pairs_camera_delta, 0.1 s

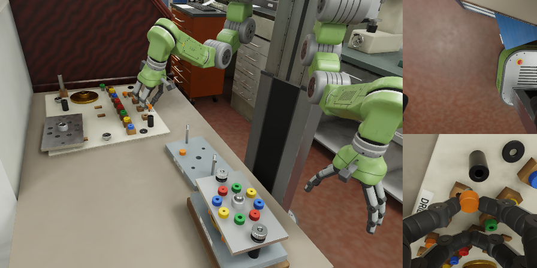R -194 -112 959, -34 68 65, -56 41 -72, 13, tips 19 -15 146, 18 15 146, -18 5 143, -18 -5 143. L 319 156 631, -7 84 54, -64 -45 63, 126, tips 18 74 147, 18 -74 147, -18 -74 147, -18 74 147. Base. Camera 520, 7 -84 -53

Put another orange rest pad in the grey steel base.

R: position x=+30 y=+7 z=-44 grip=-13 thumb thumb_x=+0 thumb_y=+17 thumb_z=-8 index index_x=+0 index_y=-25 index_z=-11 middle middle_x=+0 middle_y=-14 middle_z=-8 ring ring_x=+0 ring_y=+15 ring_z=-8 | L: position x=+0 y=+0 z=+0 rotation rx=+0.1 ry=+0.0 rz=+0.0 | base forward=+0 left=+0 turn_left=+0.0
